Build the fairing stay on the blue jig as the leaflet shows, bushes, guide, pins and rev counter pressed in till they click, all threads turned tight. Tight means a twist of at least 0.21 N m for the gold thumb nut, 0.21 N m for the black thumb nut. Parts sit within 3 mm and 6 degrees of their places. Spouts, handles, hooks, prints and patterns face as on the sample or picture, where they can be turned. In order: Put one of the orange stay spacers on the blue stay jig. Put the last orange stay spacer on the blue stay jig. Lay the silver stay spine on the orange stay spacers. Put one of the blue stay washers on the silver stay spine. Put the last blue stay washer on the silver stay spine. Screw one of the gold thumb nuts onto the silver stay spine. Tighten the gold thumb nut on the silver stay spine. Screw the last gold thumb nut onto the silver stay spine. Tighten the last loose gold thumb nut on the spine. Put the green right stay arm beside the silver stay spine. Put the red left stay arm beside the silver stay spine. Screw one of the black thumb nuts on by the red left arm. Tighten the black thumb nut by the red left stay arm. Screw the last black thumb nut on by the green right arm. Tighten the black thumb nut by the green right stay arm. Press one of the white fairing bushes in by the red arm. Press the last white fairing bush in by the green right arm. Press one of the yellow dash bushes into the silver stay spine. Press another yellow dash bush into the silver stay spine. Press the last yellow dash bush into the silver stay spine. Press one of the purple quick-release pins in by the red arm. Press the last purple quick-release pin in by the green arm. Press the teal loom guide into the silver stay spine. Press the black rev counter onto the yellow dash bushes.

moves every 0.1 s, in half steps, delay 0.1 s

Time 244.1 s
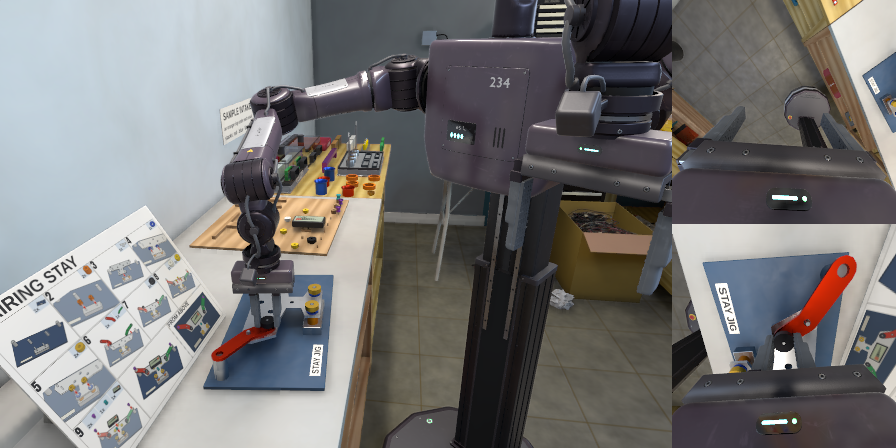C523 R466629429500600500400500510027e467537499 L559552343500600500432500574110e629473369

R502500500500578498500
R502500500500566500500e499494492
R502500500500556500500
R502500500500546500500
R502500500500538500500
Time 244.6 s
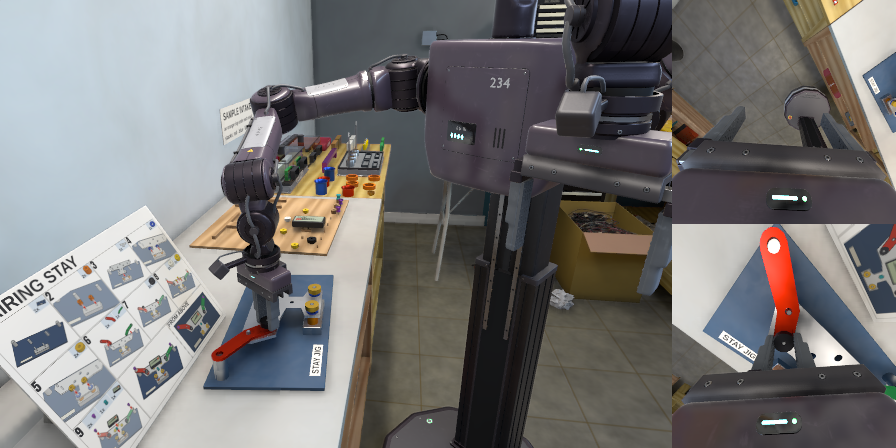C523 R466629429500600500431500572027e467536499 L559552343500600500432500574110e629473370

R502500500500524500500
hold
hold
R502500500498504500512
hold
hold
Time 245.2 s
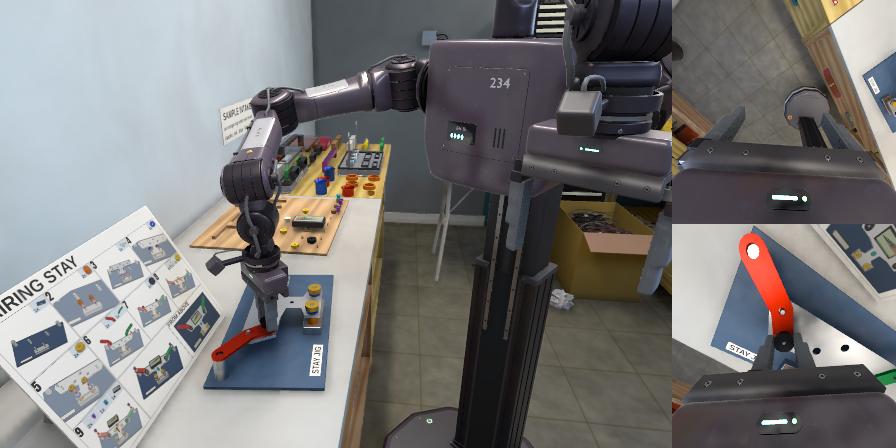C523 R466629429500600500443500583027e467537499 L559552343500600500432500574110e629473370

hold
R501496504500502500500
R501480504e498488498
R501464506500498500503e496470499
R502450521500490500500e493456515
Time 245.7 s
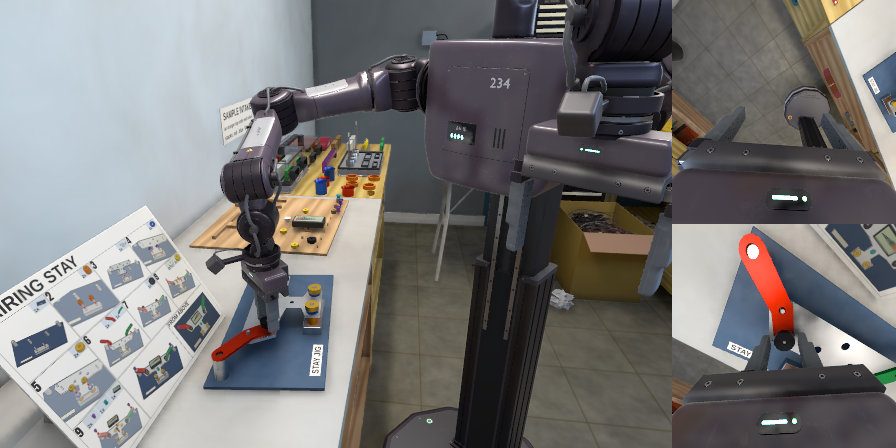C523 R466628429500600500445500583039e467536500 L559552343500600500432500574110e630473370

R505448538500480500500e494464533
R508468554500472500500e497480550
R510492567500466500500e500490557
R509504573500462500500
R508504570500462500500
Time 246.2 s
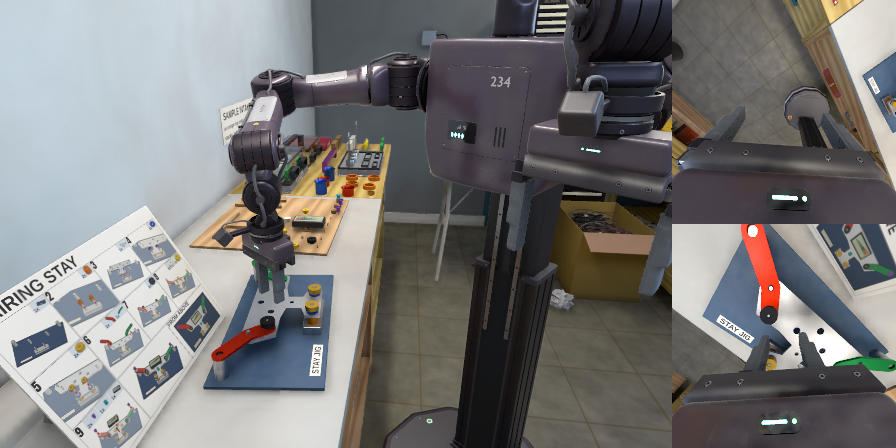C523 R467619440500600500429500570042e466528511 L559552343500600500432500574110e630473369

R510504569502462500500
R510504569502462500500
R510504569500462500500
R512504569500462500500
R512504571500462500500
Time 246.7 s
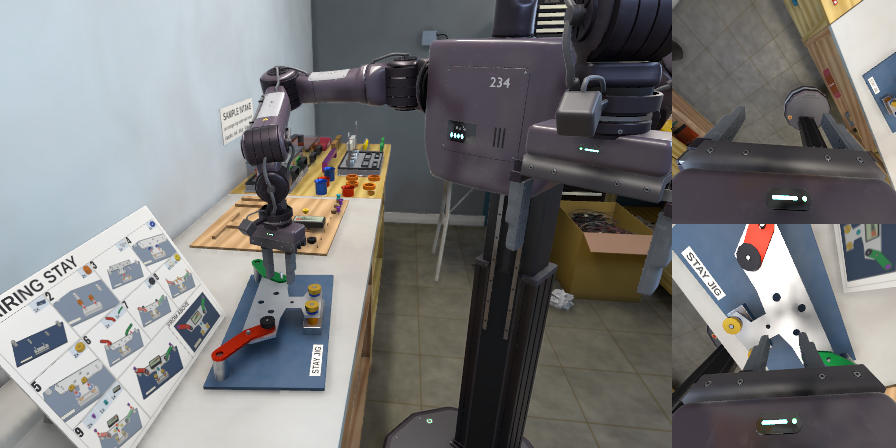C523 R469620459500600500408500540042e469527529 L559552343500600500432500574110e629473369

R510504571500462500500
R510504569500462500500
R510504569500462500500
R510504569500462500500
R510504569500462500500
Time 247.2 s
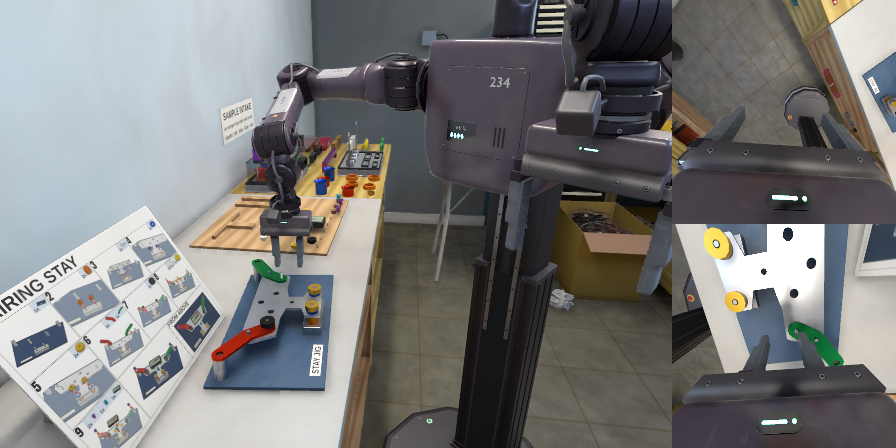C523 R472622478500600499400500504042e477526547 L559552344500600500432500574110e629473369

R510504569502462500500
R510504569502462500500
R512504567500462500500
R512504569500462500500
R510504569500462500500e559494545
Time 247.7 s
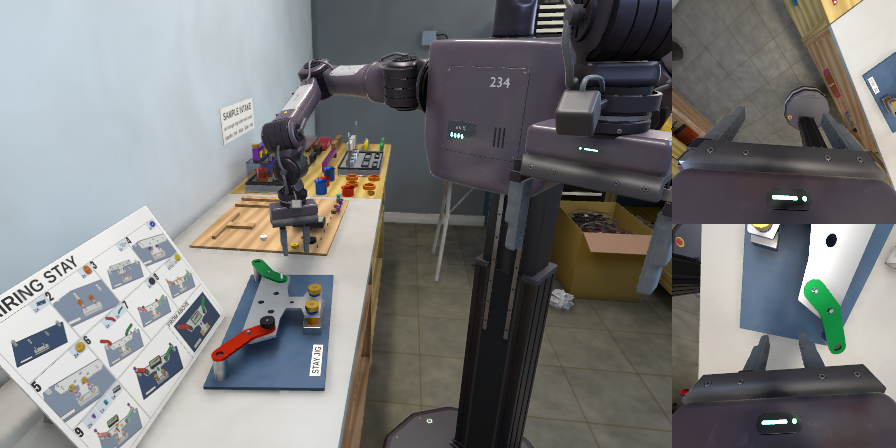C523 R474623497500600500405500469042e491525563 L558552344500600500432500574110e629473369

R510504569500462500500e561498544
R510504567500462500500
R510504567500462500500
R510504569500462500500
R510502569500462502500
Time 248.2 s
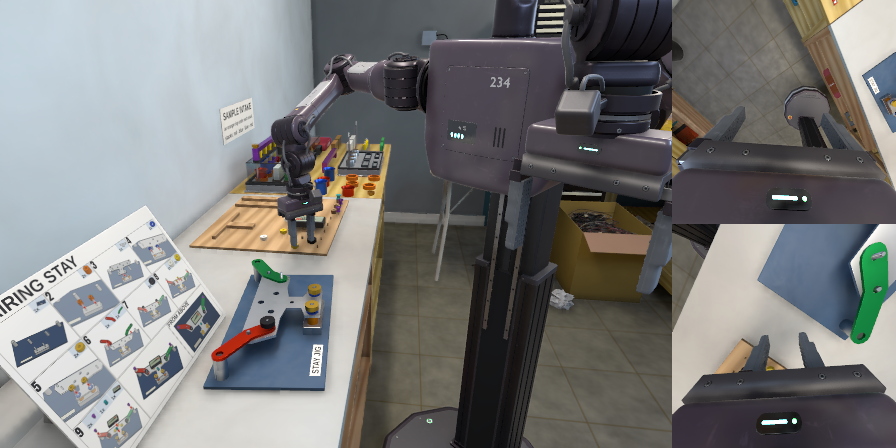C523 R476625516501600500422500437042e508522574 L559552344500600500432500574110e629473369

R512504569500462502500
R512504569500462500500
R510506569500462500500e543486510
R510510567500462500500e541486509
R512514567500462500500e535486506
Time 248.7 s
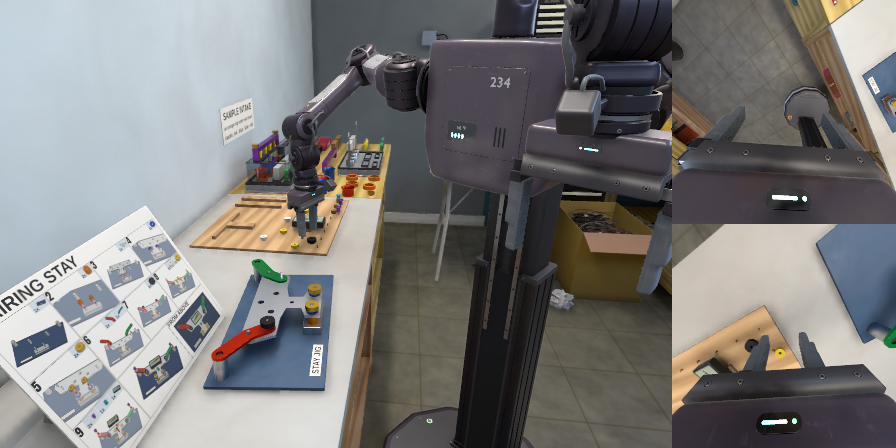C523 R479626535500600499449500414042e523517579 L559552344500600500432500574110e629473369

R509516565500464502500
R510514557502468500500
R508510548502472500500
R506508534500480500500
R505504519500490500500
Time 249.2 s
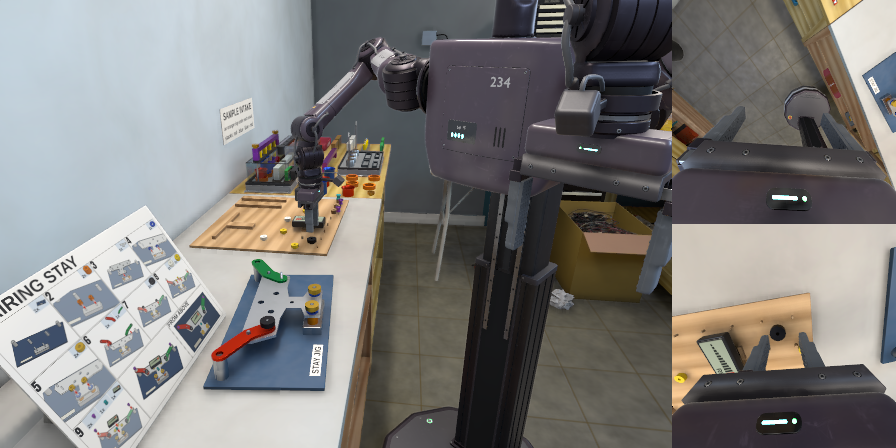C523 R481630551500600500479500402042e530513580 L559552344500600500432500574110e629473369

R504502509500496500500
R504500503
hold
hold
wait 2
R505498497
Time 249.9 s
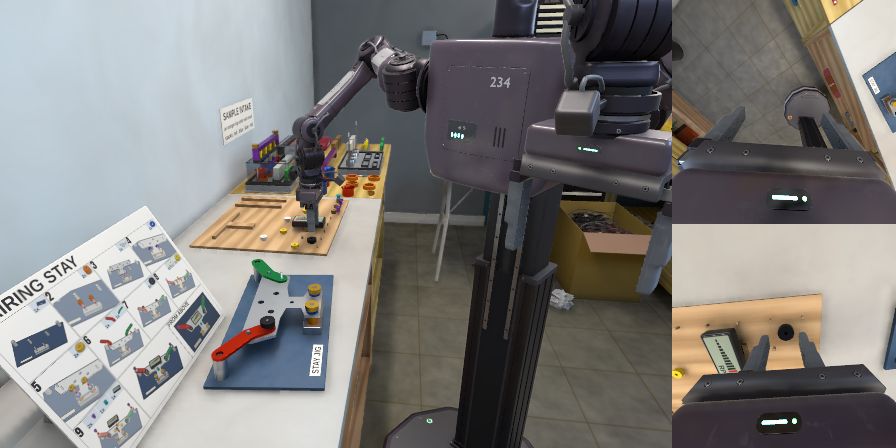C523 R481631554501600500484500401042e530512580 L558552344500600500432500574110e629473369

hold
hold
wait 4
R496514499500500502500
R492532499e476520498
R492542501e470524497
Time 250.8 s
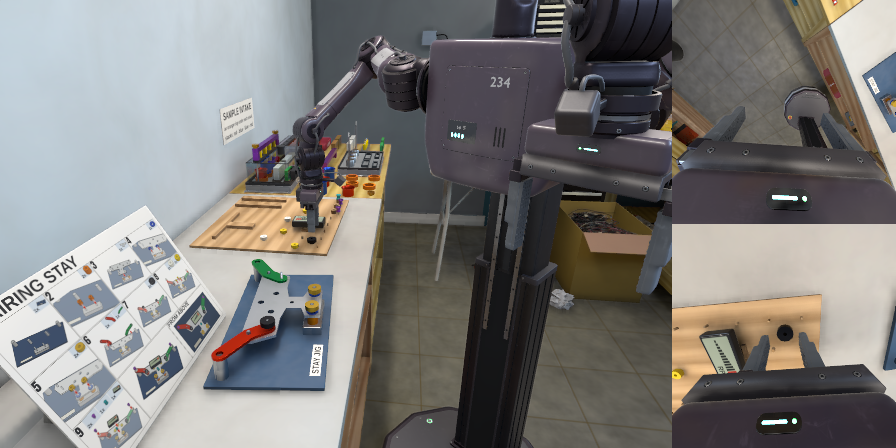C523 R481632554500600500484500401042e529512580 L559552344500600500432500574110e629473369

R496542501e470520497
R500532500e478512498
R502520500e482506497
Re494504499
hold
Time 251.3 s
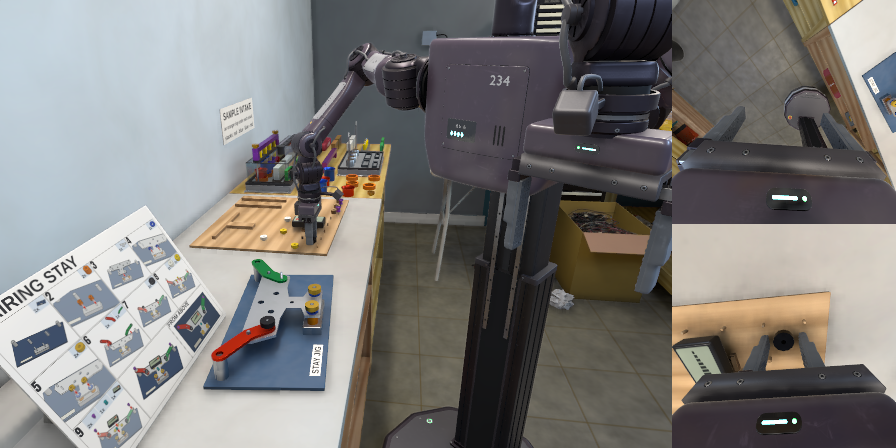C523 R479642554500600500484500401042e523517579 L558552344500600500432500574110e629473369

hold
R502500500500500500460
R502500500500500500460
R502498498500500500460
R502498498500500500461
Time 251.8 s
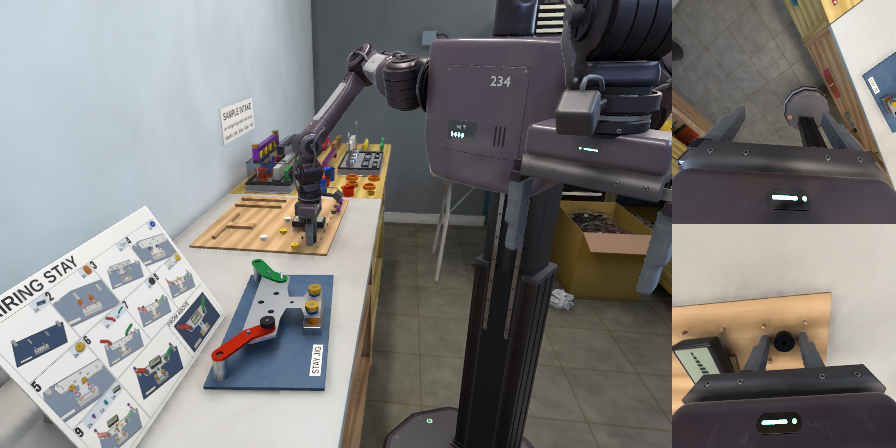C523 R479643554500600500484500401039e523517579 L558552344500600500432500574110e629473369

hold
hold
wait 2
R502482500
R502464498500498500500
R501446484500494500500
